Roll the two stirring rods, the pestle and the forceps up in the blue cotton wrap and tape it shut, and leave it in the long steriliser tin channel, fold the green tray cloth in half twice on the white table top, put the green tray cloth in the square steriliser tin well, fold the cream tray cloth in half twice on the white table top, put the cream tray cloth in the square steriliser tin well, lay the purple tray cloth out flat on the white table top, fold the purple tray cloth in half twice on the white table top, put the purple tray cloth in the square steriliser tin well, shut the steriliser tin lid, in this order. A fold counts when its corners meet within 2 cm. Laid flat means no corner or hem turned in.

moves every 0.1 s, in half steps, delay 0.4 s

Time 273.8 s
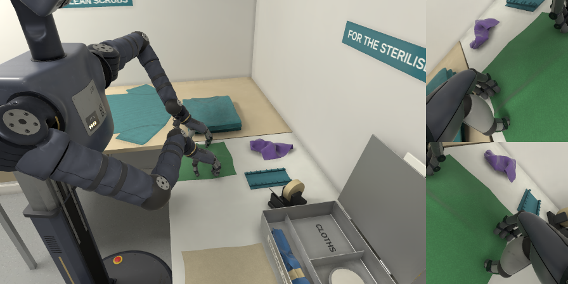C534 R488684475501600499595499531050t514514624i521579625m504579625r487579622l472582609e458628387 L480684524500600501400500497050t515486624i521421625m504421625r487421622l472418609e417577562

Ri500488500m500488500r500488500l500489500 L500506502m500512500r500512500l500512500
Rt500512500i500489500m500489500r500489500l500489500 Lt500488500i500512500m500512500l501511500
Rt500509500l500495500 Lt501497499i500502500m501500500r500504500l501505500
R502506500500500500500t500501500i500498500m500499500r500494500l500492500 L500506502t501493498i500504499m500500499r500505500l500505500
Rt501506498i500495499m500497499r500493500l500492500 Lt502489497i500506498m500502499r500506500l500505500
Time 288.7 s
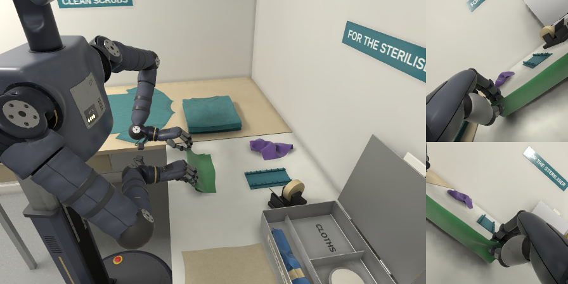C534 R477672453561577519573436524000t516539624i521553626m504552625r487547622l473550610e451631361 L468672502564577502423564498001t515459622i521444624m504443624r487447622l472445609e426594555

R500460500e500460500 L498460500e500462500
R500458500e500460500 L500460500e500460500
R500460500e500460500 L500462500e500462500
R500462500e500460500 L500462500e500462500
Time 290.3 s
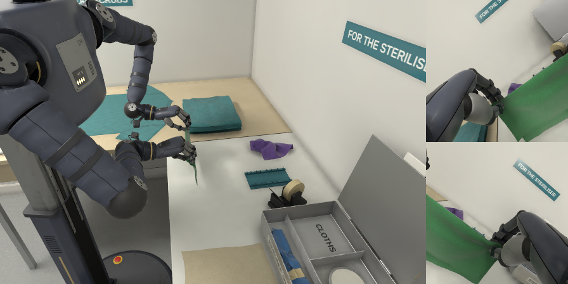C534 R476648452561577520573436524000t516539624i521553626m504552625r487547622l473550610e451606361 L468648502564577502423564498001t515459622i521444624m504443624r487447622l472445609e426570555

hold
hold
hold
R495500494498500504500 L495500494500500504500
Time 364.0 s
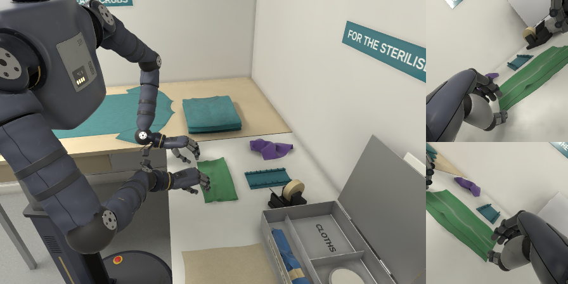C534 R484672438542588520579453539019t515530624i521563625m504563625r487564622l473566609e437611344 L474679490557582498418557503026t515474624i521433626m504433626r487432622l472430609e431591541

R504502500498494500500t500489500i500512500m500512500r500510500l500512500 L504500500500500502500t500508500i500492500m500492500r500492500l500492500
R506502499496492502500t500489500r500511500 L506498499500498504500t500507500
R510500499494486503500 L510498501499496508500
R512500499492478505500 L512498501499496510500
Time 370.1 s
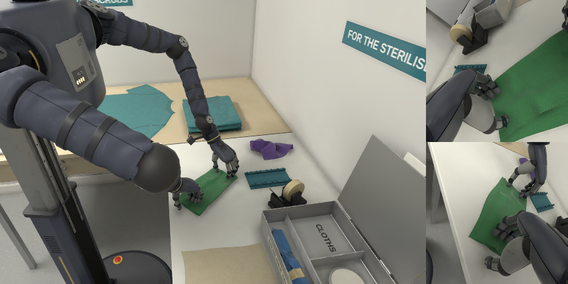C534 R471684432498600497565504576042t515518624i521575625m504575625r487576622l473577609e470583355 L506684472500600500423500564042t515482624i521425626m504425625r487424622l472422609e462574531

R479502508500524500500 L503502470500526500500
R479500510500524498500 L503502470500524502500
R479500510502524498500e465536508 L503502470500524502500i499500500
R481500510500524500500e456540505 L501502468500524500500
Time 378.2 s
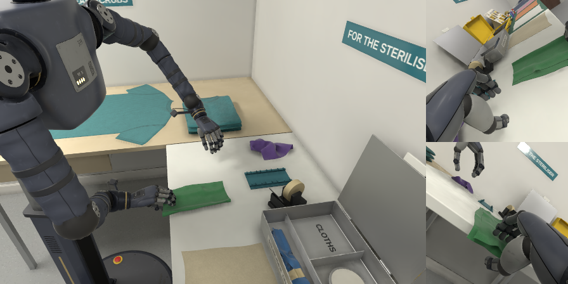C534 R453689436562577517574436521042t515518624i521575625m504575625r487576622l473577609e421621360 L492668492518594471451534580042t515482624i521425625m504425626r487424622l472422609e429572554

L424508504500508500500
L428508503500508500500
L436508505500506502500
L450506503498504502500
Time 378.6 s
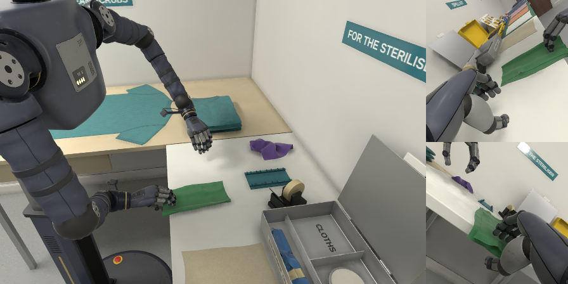C534 R453689436562577517574436521042t515518624i521575625m504576625r487576622l473577609e421621360 L479669493517594470454534582042t515482624i521425625m504425626r487424622l472422609e423570556

L464504502498504500500
L480502502
L492500501
hold
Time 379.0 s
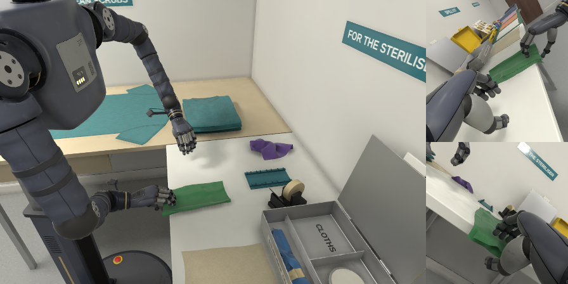C534 R453689436562577517574436521042t515518624i521575625m504576625r487576622l473577609e421621360 L463671494515594470459534585042t515482624i521425625m504425626r487424622l472422609e417567558

hold
Rt500496500i500504500m500504500r500505500l500505500
Rt500494500i500506500m500506500r500506500l500506500
hold
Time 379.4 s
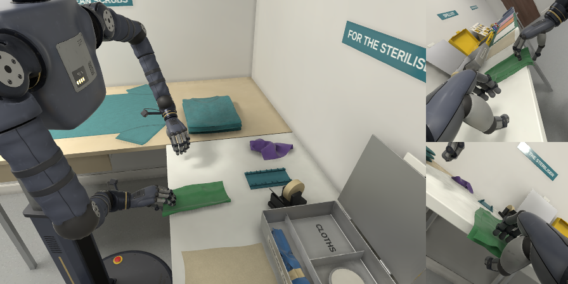C534 R453689436562577517574436521042t515518624i521575625m504576625r487576622l473577609e421621360 L457671495514594469460534585042t515482624i521425625m504425626r487424622l472422609e415566558

hold
hold
hold
hold
hold
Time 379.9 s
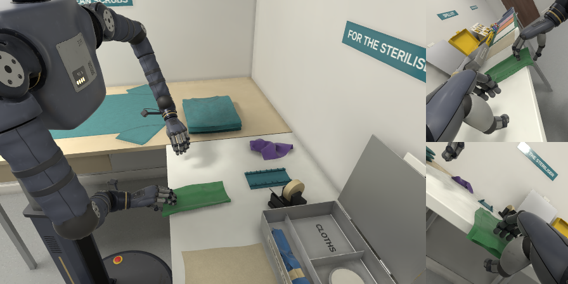C534 R453689436562577517574436521052t515513624i521580625m504581625r487581622l473583609e421621360 L457671495514594469461534585042t515482624i521425625m504425626r487424622l472422609e415566558

hold
R504500502
R510500503
R514500503
R516500502
R516500502
R512500503
hold
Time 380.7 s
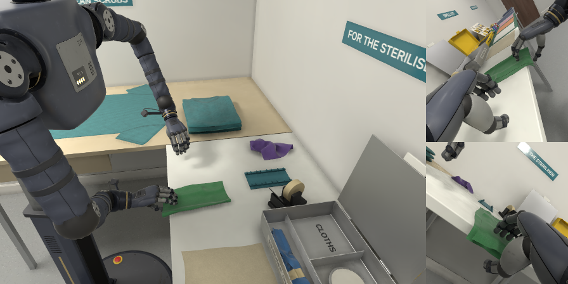C534 R454689437562577517574436521054t515512624i521581625m504582625r487581622l473583609e421621360 L457671495514594469461534585042t515482624i521425625m504425626r487424622l472422609e415566558

hold
R500500500
hold
hold
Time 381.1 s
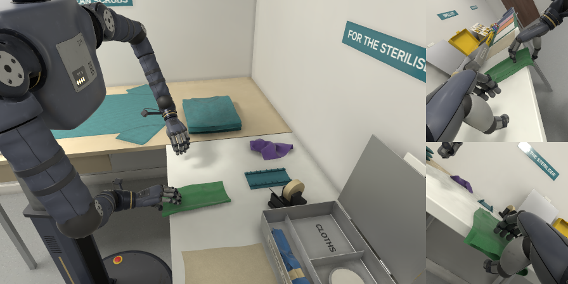C534 R458689437562577517574436521054t515512624i521581625m504582625r487581622l473583609e423621360 L457671495514594469460534585042t515482624i521425625m504425626r487424622l472422609e415566558

hold
R496494500t500506500i500496500m500496500r500496500l500496500
R494488499t500514500i500488500m500488500r500488500l500488500e508496495
R494486497i500488500r500488500l500488500
R494488497t500511500i500488500m500488500r500488500l500488500
R494488499t500501500i500499500m500499500r500495500l500495500
R496488498t500506498i500497499m500498499r500495500l500496500
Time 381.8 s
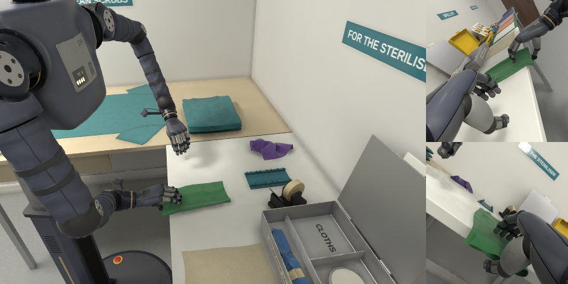C534 R457689437562577517574436521053t515513624i521581625m504581625r487581622l473582609e423620360 L457671495514594469460534585042t515482624i521425625m504425626r487424622l472422609e415566558

R496486498t500500499i500499500m500499500
R498486498t500503500i500496500r500496500l500496500
R498488500t500505499i500495499m500497500
R498488500t500500501i500498500m500497500r500501500l500501500
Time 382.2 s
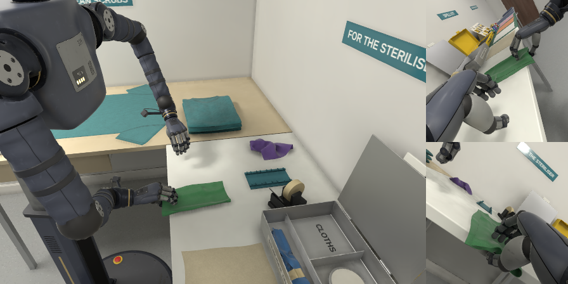C534 R456686437562577517574436521026t515527624i521567625m504568625r487567622l473568609e424620359 L457671495514594469461534585042t515482624i521425625m504425626r487424622l472422609e415566558

R500488500t500500501m500499500r500498500l500498500
R500488498t500503500i500498500m500499500r500497500
Rt500501500i499500500r500497500
R500498500t500499500i500501500r500503500l500503500
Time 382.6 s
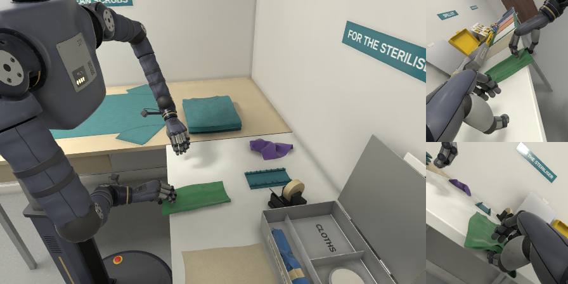C534 R455683437562577517574436521021t515530624i521564625m504567625r487563622l473565609e424620357 L457671495514594469460534585042t515482624i521425625m504425626r487424622l472422609e415566558

hold
hold
hold
R504500500
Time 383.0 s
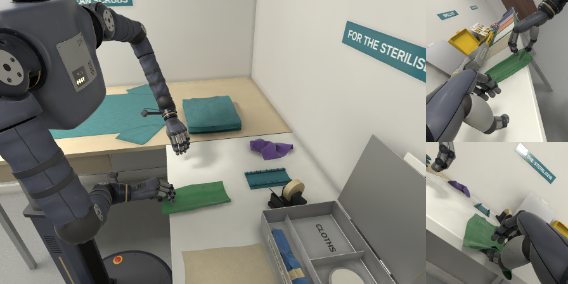C534 R455681437562577517574436521017t515532624i521562625m504565625r487560622l473563609e424619356 L457671495514594469460534585042t515482624i521425625m504425626r487424622l472422609e415566558

R508500501
hold
hold
hold
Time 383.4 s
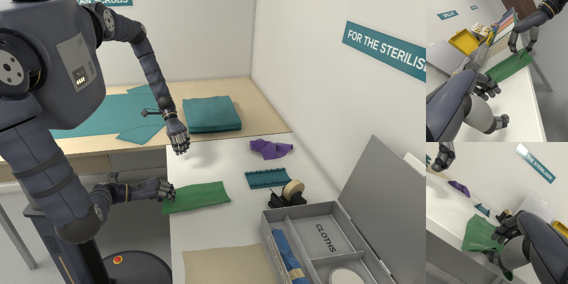C534 R455681437562577517574436521020t515529624i521564625m504565625r487565622l473567609e424619356 L457671495514594469460534585042t515482624i521425625m504425626r487424622l472422609e415566558

hold
hold
R498502498
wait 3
Rt500505500i500496500m500496500r500494500l500495500
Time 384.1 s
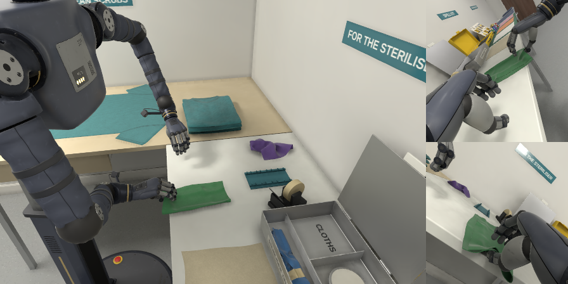C534 R456681437562577517574436521020t515529624i521564625m504565625r487565622l473567609e425619356 L457671495514594469460534585042t515482624i521425625m504425626r487424622l472422609e415566558

hold
Ri500496500m500496500r500494499l500495500
Rt500504500i500496500m500496500r500494499l500495500
Rt500504500i500496500m500496500r500494500l500495500
Rt500504500i500495500m500496500l500495500
Rt500504500i500495500m500495500r500495500l500495500
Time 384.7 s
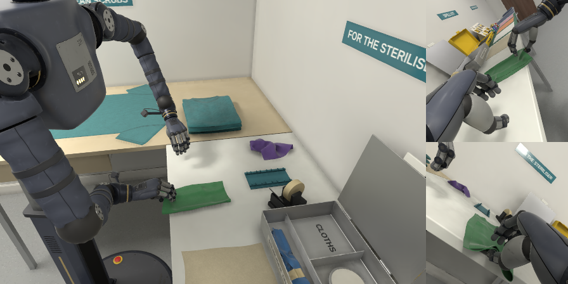C534 R456681437562577517574436521014t515533624i521562625m504562625r487560622l473563609e425619356 L457671495514594469460534585042t515482624i521425625m504425626r487424622l472422609e415566558

Rt500504500i500495500m500495500r500494500l500495500
Rt500504500i500495500m500495500r500494500l500495500
Rt500505500i500494500m500495500l500495500
Rt500507500i500493499m500495500
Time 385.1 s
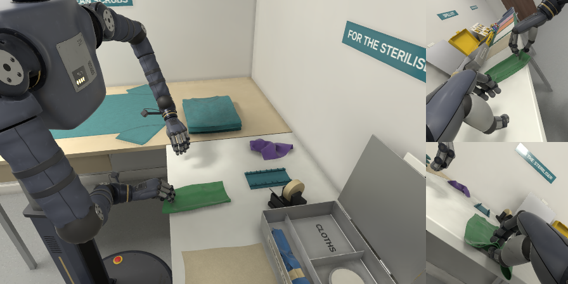C534 R456681437562577517574436521005t515537624i521557625m504557625r487554622l473557609e425619356 L457671495514594469460534585042t515482624i521425625m504425626r487424622l472422609e415566558

Rt500506499m500494499
Rt500509497i499494498m500497498
Rt501514495i498492497m501496497
Rt501515495i498491497
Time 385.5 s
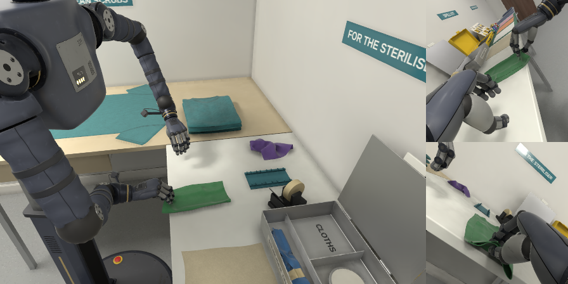C534 R456681437562577517574436521000t515538625i522554626m504552626r487547622l472551609e425619356 L457671495514594469460534585042t515482624i521425625m504425626r487424622l472422609e415566558

hold
Rm500495498
hold
hold
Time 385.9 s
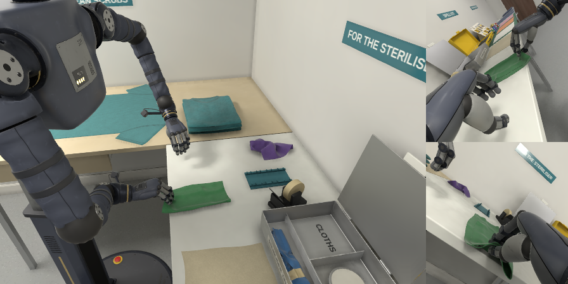C534 R456681437562577517574436521000t515538626i521552626m504551626r487547622l472549609e425619356 L457671495514594469460534585042t515482624i521425625m504425626r487424622l472422609e415566558

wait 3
R504486502
R510470503500500502500
R517458504498500504500e526488483
R521452504499498506500
R527454505497500510500
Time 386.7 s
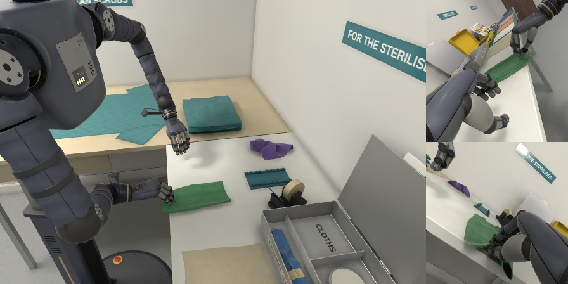C534 R456681437562577517574436521000t515538626i521551626m504551626r487547622l472549609e425619356 L457671495514594469460534585042t515482624i521425625m504425626r487424622l472422609e415566558

R533458509495500515500
R533462509496500517500
R531468509496500517500
R531474509496500517500e530484499
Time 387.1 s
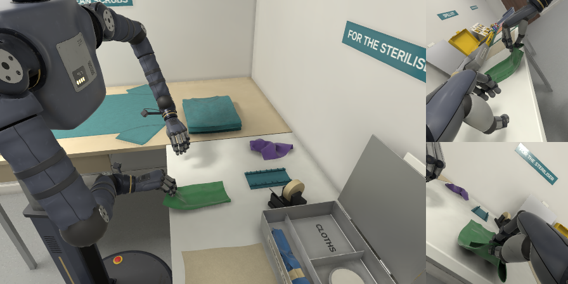C534 R460671438559579517576439522000t515538626i521551626m504551626r487547622l472549609e429617352 L457671495514594469460534585042t515482624i521425625m504425626r487424622l472422609e415566558

R529480509494500517500
R527484509494500517500
R525488507496500519500
R525490507496500519500
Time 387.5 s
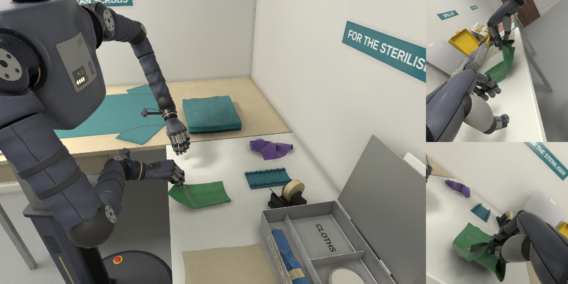C534 R467664440548587514583450524000t515538626i521551626m504551626r487547622l472549609e435614350 L457671495514594469460534585042t515482624i521425625m504425626r487424622l472422609e415566558

R525492507496500517500
R525492507494500517500
R527494505494500517500
R529496507496500517500e529482509
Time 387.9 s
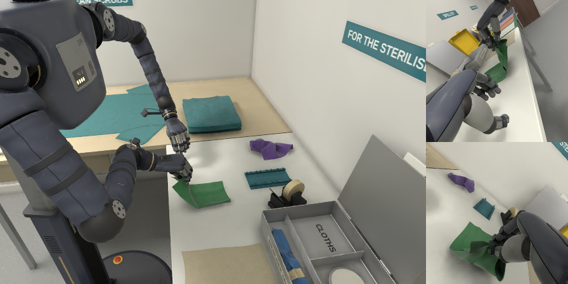C534 R472661441536593510589463525000t515538626i521551626m504551626r487547622l472549609e440611350 L457671495514594469460534585042t515482624i521425625m504425626r487424622l472422609e415566558

R529500509496500519500
R533504509496500519500
R535508508494500517500
R535510510494500517500
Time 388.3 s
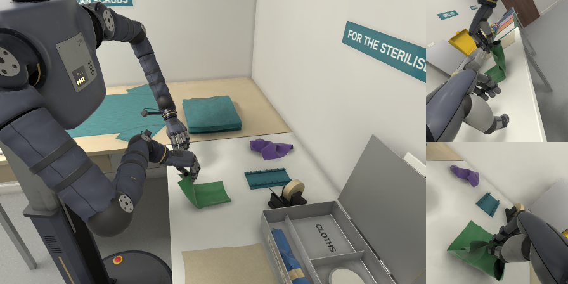C534 R478660443523597506593476527000t515538626i521551626m504551626r487547622l472549609e445609352 L457671495514594469460534585042t515482624i521425625m504425626r487424622l472422609e415566558

R535510510496500517500
R531508507497500512500
R521506504497500510500
R510504501
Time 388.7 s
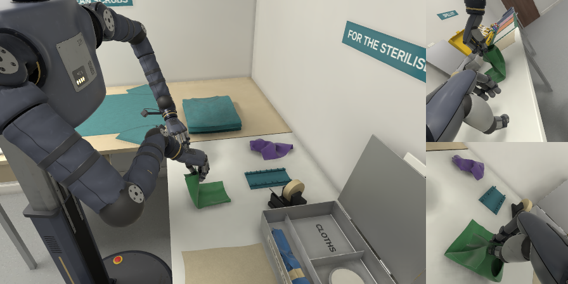C534 R484662445510599503596490527000t515538626i521551626m504551626r487547622l472549609e450605355 L457671495514594469460534585042t515482624i521425625m504425626r487424622l472422609e415566558

hold
hold
hold
hold
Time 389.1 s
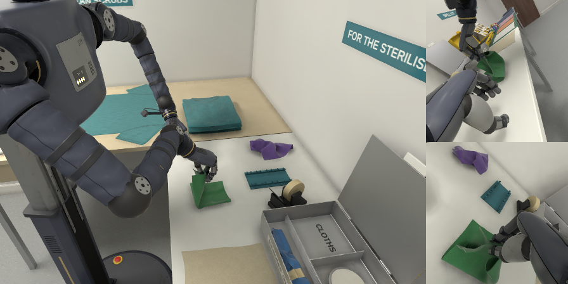C534 R490663446500600500596500527000t515538626i521551626m504551626r487547622l472549609e454603359 L458671495514594469460534585042t515482624i521425625m504425626r487424622l472422609e415566558

hold
hold
hold
hold
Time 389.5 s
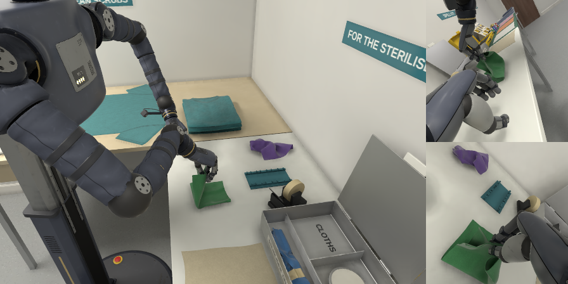C534 R490663446500600500596500527000t515538626i521551626m504551626r487547622l472549609e454603359 L457671495514594469461534585042t515482624i521425625m504425626r487424622l472422609e415566558

hold
hold
hold
hold
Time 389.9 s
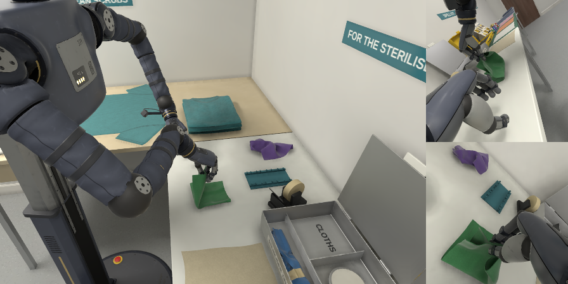C534 R490663446500600500596500527000t515538626i521551626m504551626r487547622l472549609e454603359 L457671495514594469460534585042t515482624i521425625m504425626r487424622l472422609e415566558

hold
R508504501498500504500
R515510505497500508500
R519512506497500510500
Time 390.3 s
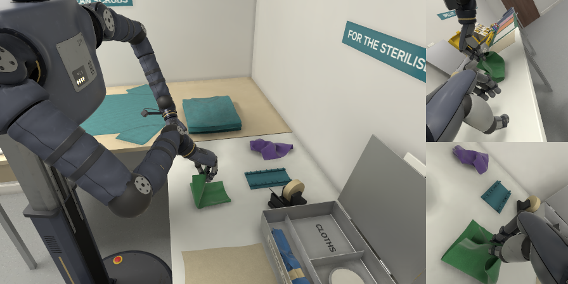C534 R490663446500600500596500527000t515538626i521551626m504551626r487547622l472549609e454603359 L457671495514594469460534585042t515482624i521425625m504425626r487424622l472422609e415566558

R521514504497500510500e514488515
R519514504497500510500
R519516504497500510500
R519516504497500510500
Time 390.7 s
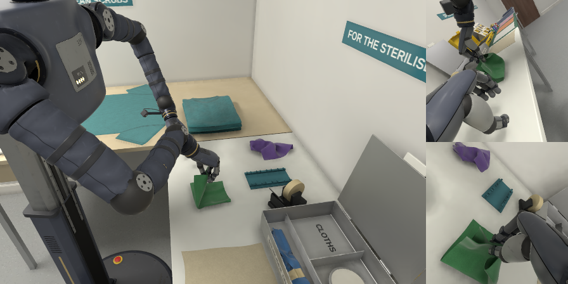C534 R492665447496600499596504527000t515538626i521551626m504551626r487547622l472549609e454603361 L457671495514594469461534585042t515482624i521425625m504425626r487424622l472422609e415566558

R517516504497500510500
R517518504497500510500
R515518507497500510500
R512518503497500508500
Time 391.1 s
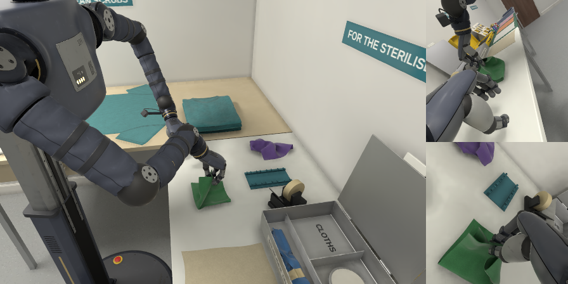C534 R496669447488599496595513527000t515538626i521551626m504551626r487547622l472549609e457601365 L457671495514594469460534585042t515482624i521425625m504425626r487424622l472422609e415566558

R510514503499500508500
R506508501
hold
hold
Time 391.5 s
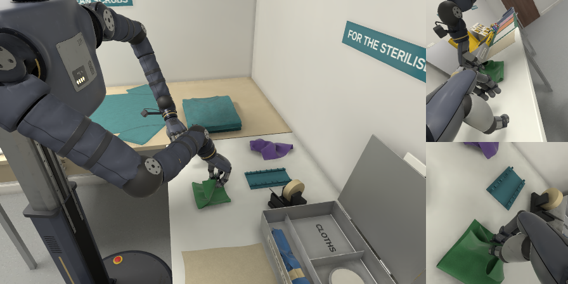C534 R499673449480598494594521527000t515538626i521551626m504551626r487547622l472549609e458600370 L457671495514594469460534585042t515482624i521425625m504425626r487424622l472422609e415566558

hold
hold
Rr500502500l500502500
Rl498503501
Rl499503501
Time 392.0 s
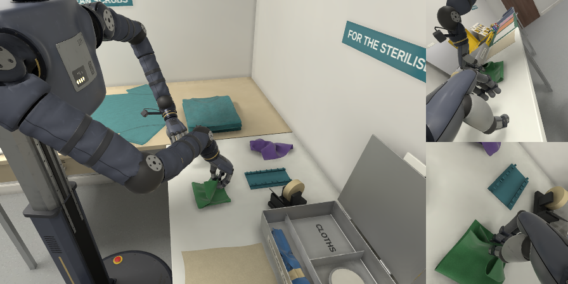C534 R500674449477597494593524527000t515538626i521551626m504551626r487547622l472549609e458599373 L457671495514594469460534585042t515482624i521425625m504425626r487424622l472422609e415566558

Rr500502500l499504501
Rr500502500l499504501
hold
Rr500502500l499504501
Rr500502500l499504501
Rl499504501
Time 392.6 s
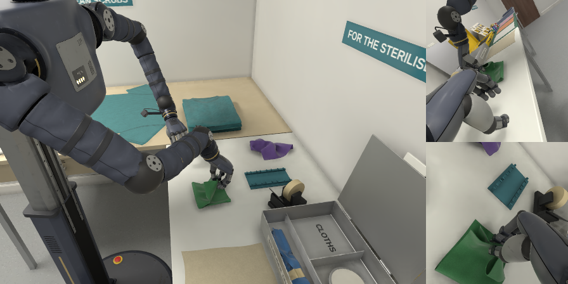C534 R500674449477597494593524527000t515538626i521551626m504551626r487549622l471553610e458599373 L457671495514594469460534585042t515482624i521425625m504425626r487424622l472422609e415566558

Rr500502500l499504501
Rr500502500l499504500
Rl499504500
Rr500502500l499504500
R504502500498500502500l499504500
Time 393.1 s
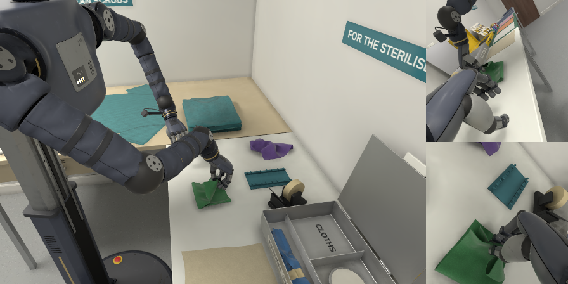C534 R500674449477597494593524527000t515538626i521551626m504551626r487552622l469560612e458599373 L457671495514594469460534585042t515482624i521425625m504425626r487424622l472422609e415566558

R506506501499500506500r500502500l499504500
R508506503499500508500l500504500
R508506503497500508500r501502500l500504500
R508506503497500506500l500504500
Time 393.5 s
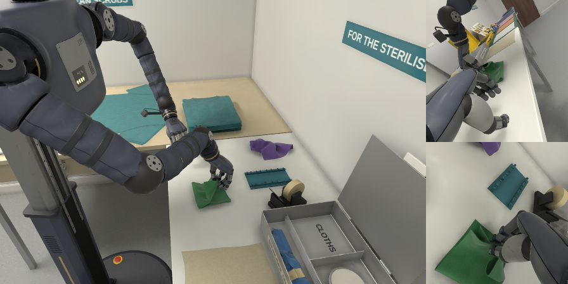C534 R500674449477597493593524527000t515538626i521551626m504551626r487554622l468565612e458599373 L457671495514594469460534585042t515482624i521425625m504425626r487424622l472422609e415566558

R508508501499500506500r501502500l500504500
R508508501499500506500r501502500l500504500
R508510501497500506500r501502500l500504500
R508514503497500508500r501502500l500504500
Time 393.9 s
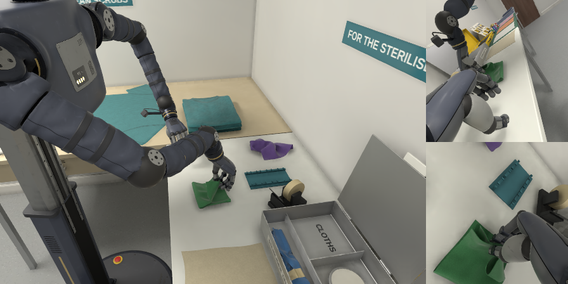C534 R501676449471595492592530526000t515538626i521551626m504551626r488556622l468569612e459598376 L458671495514594469460534585042t515482624i521425625m504425626r487424622l472422609e415566558

R508516503499500508500r500503500l500504500
R508516503499500506500l500504499
R506514501498500504500r500503501l500504499
Rr500503501l501503499
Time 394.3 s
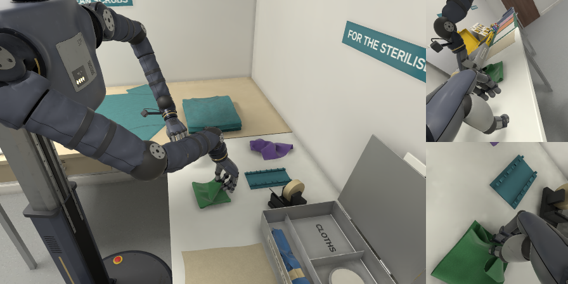C534 R503678450466593490590536525000t515538626i521552626m504551626r489559622l468575612e459597381 L457671495514594469460534585042t515482624i521425625m504425626r487424622l472422609e415566558

R502502500r500503501l501502500
R500500500500500500500l501502500
Rr500502500l501502500
R500500498r500502500l501503499
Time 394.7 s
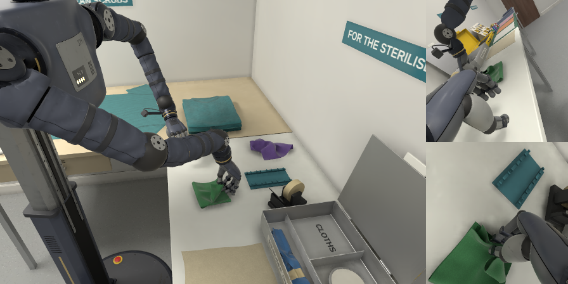C534 R504681450461592489588540525000t515538626i521551626m504551626r489562622l469577612e459596388 L457671495514594469460534585042t515482624i521425625m504425626r487424622l472422609e415566558

Rr500502500
Rt500501498i500500499m500504499r499490499l500488500
R502502500502500496500t500492498i500512499m500514499r499498499l501486499
R504502500503500490500t501483497i500522498m501525499r499507499l501497498
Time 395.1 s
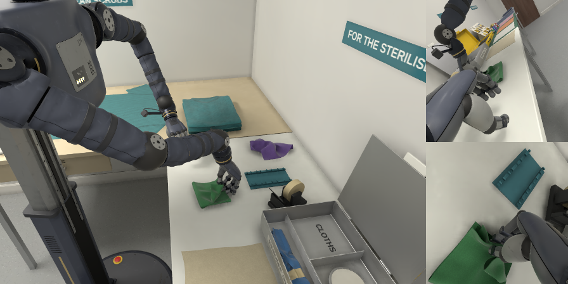C534 R504681450461592489588540525000t515538626i521551626m504551626r489565623l470579612e458596388 L457671495514594469460534585042t515482624i521425625m504425626r487424622l472422609e415566558

R502502502503500488500t501482498i500522498m500518500l502503498
R502500502505500487500t500490500i500511500m500507500
R504500500505500485500t500498501i500501501
R504502500505500485500t500505501i500500501m500500501r500498500l500497499e502504482
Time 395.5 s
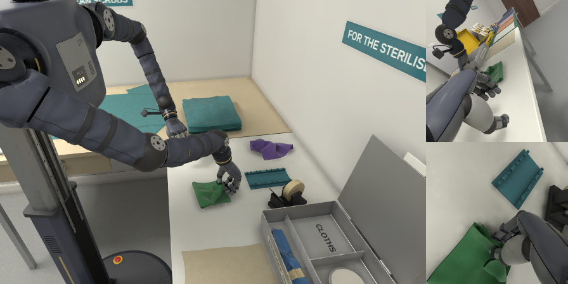C534 R505682450464593490589538525008t515535624i521556625m504559625r488561622l471568611e458596388 L457671495514594469460534585042t515482624i521425625m504425626r487424622l472422609e415566558

R502502500505500487500t500509499i500498500m500500499
R502500502503500488500t500510499i500497500m500499500
R502500502503500488500r500498500l500499500
R504500500505500487500t500494501i500499500r500502500l500503500
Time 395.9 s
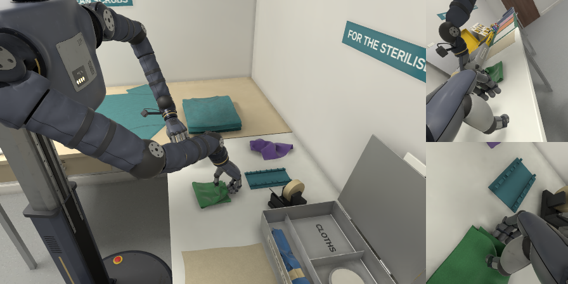C534 R506682450474596492592527526035t515522624i521572625m504571625r488571622l473573610e458598383 L457671495514594469460534585042t515482624i521425625m504425626r487424622l472422609e415566558

R502500500505500487500
R500498500503500488500
R500498500501500492500
hold
